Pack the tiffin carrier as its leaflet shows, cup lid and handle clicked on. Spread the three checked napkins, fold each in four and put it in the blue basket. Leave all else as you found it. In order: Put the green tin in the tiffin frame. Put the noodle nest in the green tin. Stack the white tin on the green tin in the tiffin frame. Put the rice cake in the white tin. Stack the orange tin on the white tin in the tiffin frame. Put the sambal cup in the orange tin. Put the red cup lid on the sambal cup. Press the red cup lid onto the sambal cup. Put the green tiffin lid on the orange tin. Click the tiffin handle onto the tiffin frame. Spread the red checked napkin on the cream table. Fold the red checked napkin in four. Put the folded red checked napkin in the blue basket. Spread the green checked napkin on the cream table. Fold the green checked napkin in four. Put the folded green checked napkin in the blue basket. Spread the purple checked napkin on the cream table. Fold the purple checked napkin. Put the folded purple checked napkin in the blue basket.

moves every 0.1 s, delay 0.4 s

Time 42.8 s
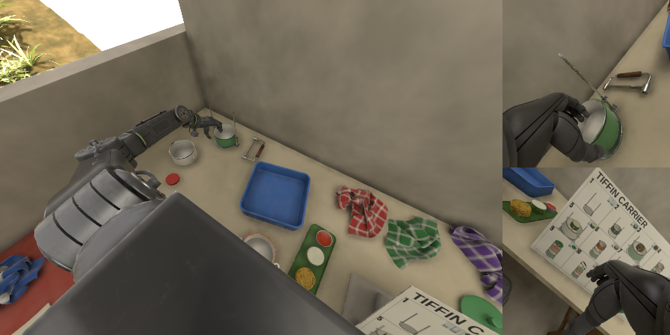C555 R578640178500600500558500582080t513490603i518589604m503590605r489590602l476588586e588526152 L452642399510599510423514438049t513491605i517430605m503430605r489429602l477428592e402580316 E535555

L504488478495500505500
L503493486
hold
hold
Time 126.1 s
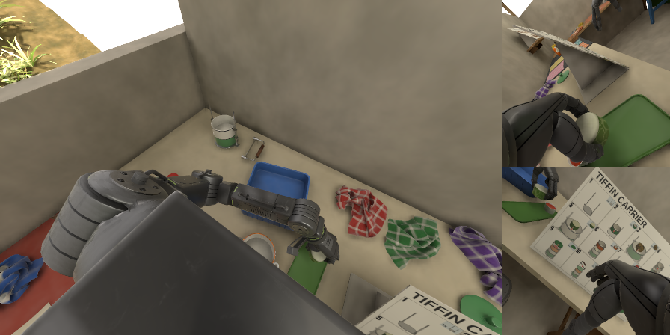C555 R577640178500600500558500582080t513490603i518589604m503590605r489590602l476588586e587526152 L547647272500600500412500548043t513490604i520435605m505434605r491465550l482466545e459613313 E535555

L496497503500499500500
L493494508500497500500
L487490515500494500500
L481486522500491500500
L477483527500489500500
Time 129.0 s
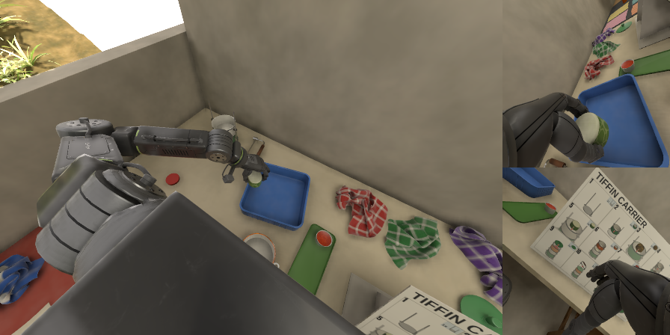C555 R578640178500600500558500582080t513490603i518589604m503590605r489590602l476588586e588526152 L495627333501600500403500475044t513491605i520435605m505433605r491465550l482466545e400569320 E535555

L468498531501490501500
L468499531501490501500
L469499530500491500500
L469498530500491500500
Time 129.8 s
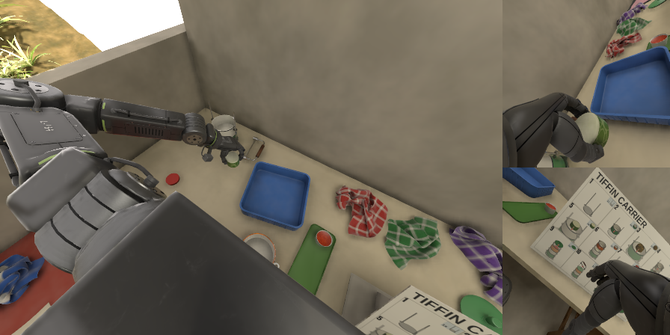C555 R578640178500600500558500582080t513490603i518589604m503590605r489590602l476588586e588526152 L475626352500600500410500456044t513491605i520435605m505433605r491465550l482466545e394546316 E535555

L469498531500490501500
L469498531500490501500
L469498531501490500500
L469498531501490500500
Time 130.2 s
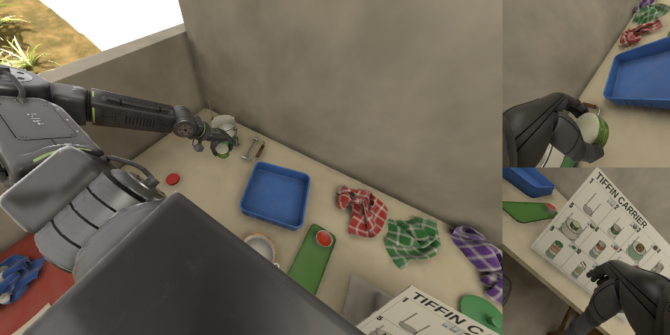C555 R578640178500600500558500582080t513490603i518589604m503590605r489590602l476588586e588526152 L465626362501600500416501446044t513491605i520435605m505433605r491465550l482466545e394541315 E535555

L469498531501490500500
L475499533500490500500
L485501537500490500500
L494502541500489500500
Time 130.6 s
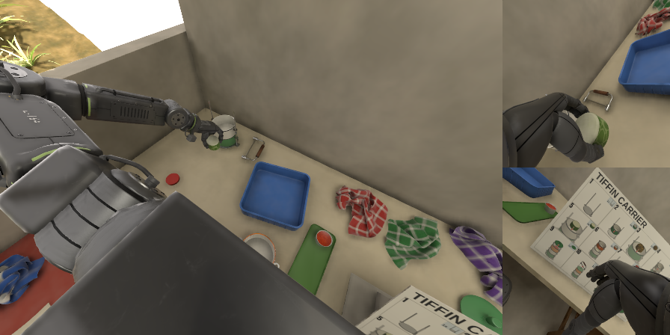C555 R578640178500600500558500582080t513490603i518589604m503590605r489590602l476588586e588526152 L455625373500600500423500436044t513491605i520435605m505433605r491465550l482466545e394540315 E535555

L499503543500488501500
L503504543501489501500
L507504541501491501500
L512504540501493500500
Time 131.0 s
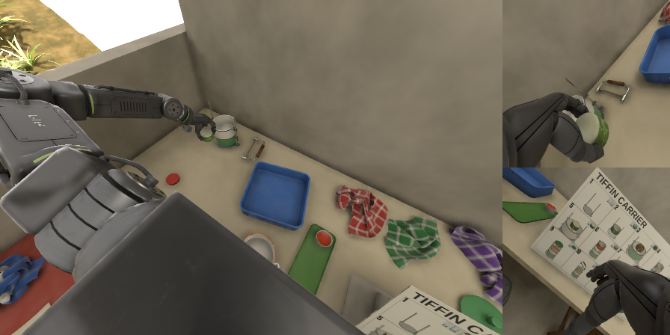C555 R578640178500600500558500582080t513490603i518589604m503590605r489590602l476588586e588526152 L449626385501600500431500428044t513491605i520435605m505433605r491465550l482466545e394546316 E535555

L517504538e529545518
L522504537e536539522
L525504537
L524503533
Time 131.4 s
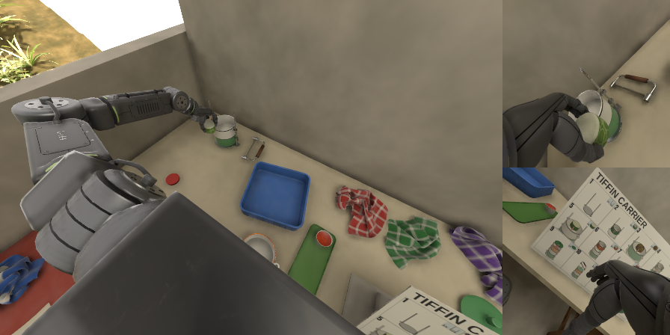C555 R578640178500600500558500582080t513490603i518589604m503590605r489590602l476588586e588526152 L450627399500600500439500421044t513491605i520435605m505433605r491465550l482466545e399563320 E535555

L520502527
L514501518
L508500509
hold
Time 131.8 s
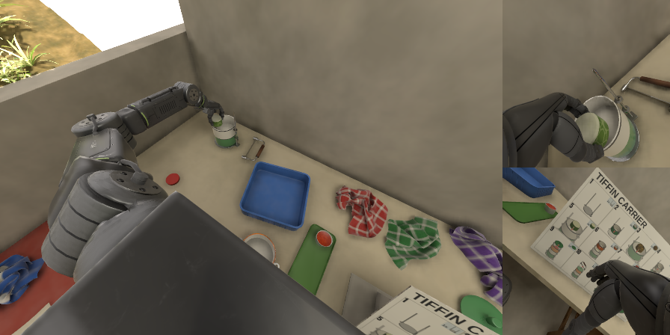C555 R578640178500600500558500582080t513490603i518589604m503590605r489590602l476588586e588526152 L457629412501600499440500420044t513491605i520435605m505433605r491465550l482466545e412575327 E535555

hold
hold
hold
L500502499
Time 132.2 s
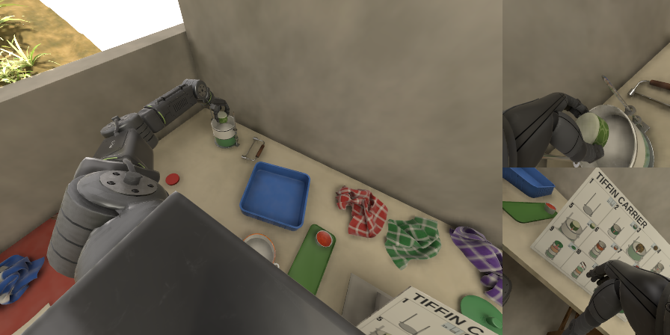C555 R577640178500600500558500582080t513490603i518589604m503590605r489590602l476588586e587526152 L461629416500600500440500420044t513491605i520435605m505433605r491465550l482466545e418577330 E535555

L500506499
L499512499
L499516500
L500519500
L500520499
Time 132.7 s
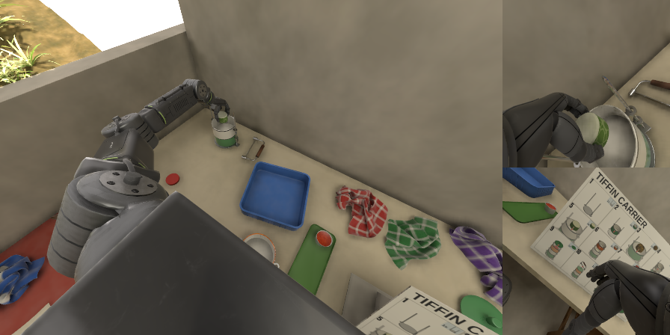C555 R577640178500600500558500582080t513490603i518589604m503590605r489590602l476588586e588526152 L461630417500600500440500420044t513491605i520435605m505433605r491465550l482466545e418578330 E535555

L500520499
L500520499
L499517499
L500513499
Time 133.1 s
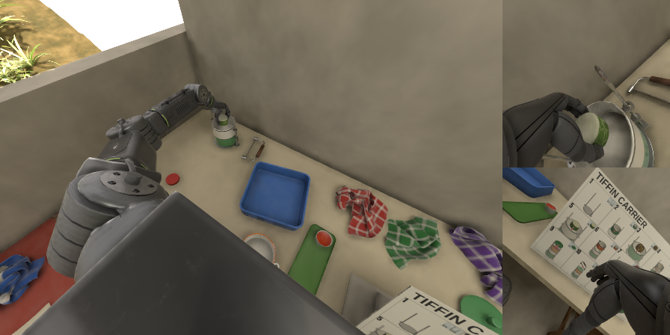C555 R578640178500600500558500582080t513490603i518589604m503590605r489590602l476588586e588526152 L461636417500600500440500420044t513491605i520435605m505433605r491465550l482466545e421581330 E535555

L499507499
hold
hold
hold
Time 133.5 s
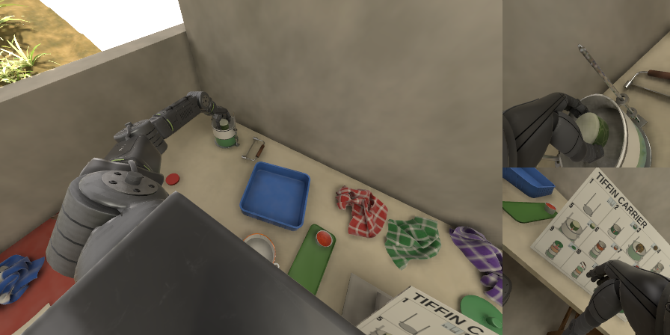C555 R578640178500600500558500582080t513490603i518589604m503590605r489590602l476588586e588526152 L461642417500600500440500420044t513491605i520435605m505433605r491465550l482466545e423583330 E535555

hold
hold
hold
L501498498
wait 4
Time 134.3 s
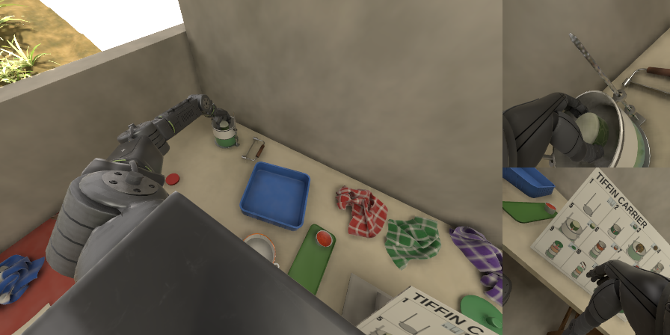C555 R578640178500600500558500582080t513490603i518589604m503590605r489590602l476588586e588526152 L461644417500600500440500420044t513491605i520435605m505433605r491465550l482466545e423584330 E535555

L499499499
L499500499
L499501499
L500502499
L500503499
L500503499
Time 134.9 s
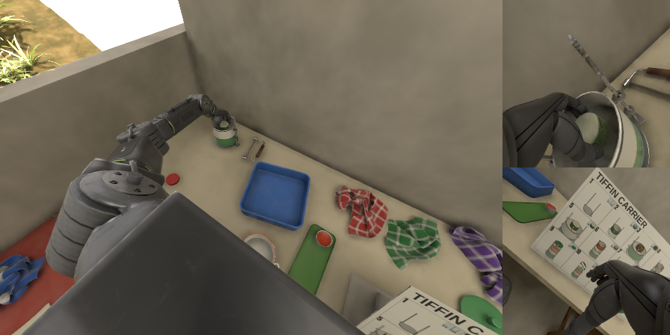C555 R578640178500600500558500582080t513490603i518589604m503590605r489590602l476588586e588526152 L461644416500600500440500420044t513491605i520435605m505433605r491465550l482466545e423584330 E535555

L499503500
L499503500
L499503499
L499503499
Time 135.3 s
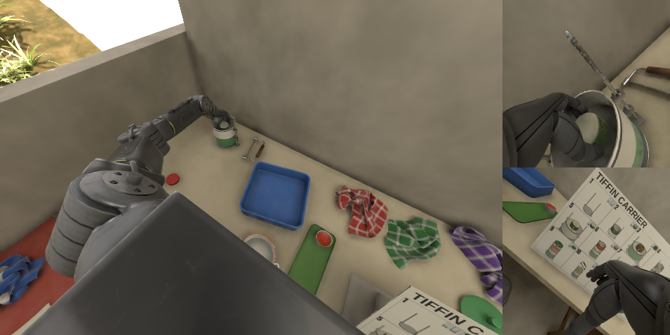C555 R578640178500600500558500582080t513490603i518589604m503590605r489590602l476588586e588526152 L461645416500600500440500420044t513491605i520435605m505433605r491465550l482466545e424584330 E535555

L499503499
L500503499
L500503499
L500499499
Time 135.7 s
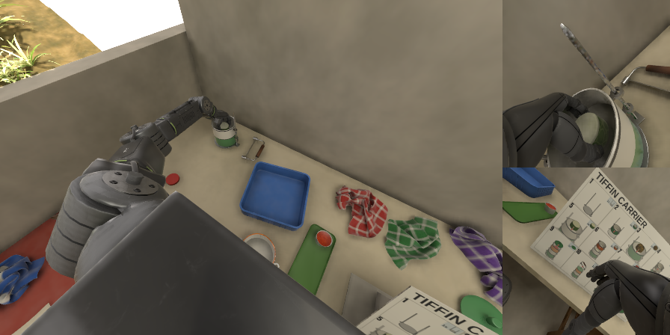C555 R578640178500600500558500582080t513490603i518589604m503590605r489590602l476588586e588526152 L461646416500600500440500420044t513491605i520435605m505433605r491465550l482466545e424585330 E535555

hold
hold
hold
hold
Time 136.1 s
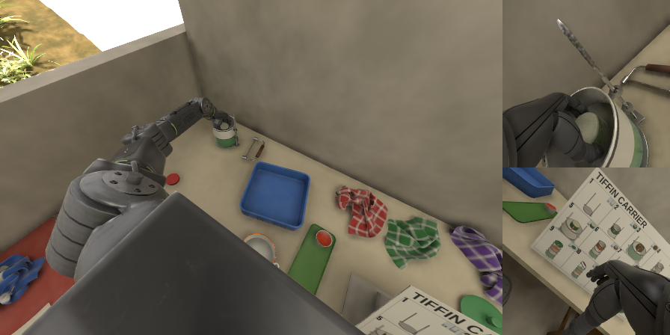C555 R577640178500600500558500582080t513490603i518589604m503590605r489590602l476588586e588526152 L461647417500600500441501420044t513491604i520435605m505434605r491465550l482466545e425585331 E535555

hold
Lt500496500i499502500m501502500
Lt500499500i500501500m500501500
Lt500501500i500499500m500499500
Lt500501500
Lt500502500i500498500m500498500
Lt500502500i500497500m500497500
Lt500506500i500493500m500494500r500500501l500500501
Lt500507500i500491500m500492500r500500502l500501502
Lt500504500l501501502
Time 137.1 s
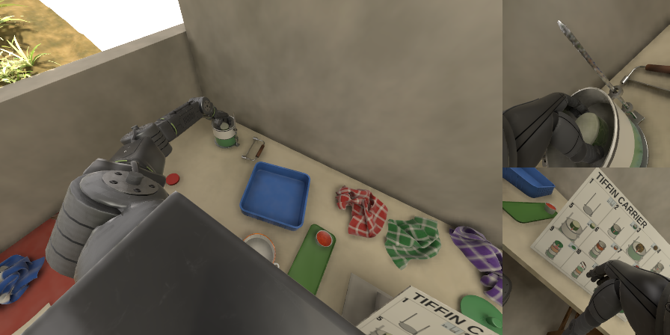C555 R578640178500600500558500582080t513490603i518589604m503590605r489590602l476588586e588526152 L461647417500600500440500420048t513493605i520433605m505432605r491465550l482466545e425585330 E535555

Li500496500r500500502l501501502
Lm500498500l501501502
Lr500500502
hold
Ll500500501
